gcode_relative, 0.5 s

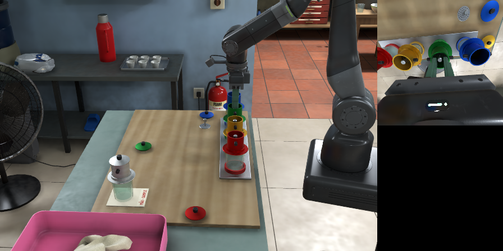R 430 -58 152, 0 0 -100, 25 -97 0, 17. Base. Camera 151 1195 748, 30 -83 -47, -95 -33 -2

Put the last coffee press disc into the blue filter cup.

G91 G1 X61.6 Y-29.9 Z18.4 A0.0 B0.0 C0.0 S35.7
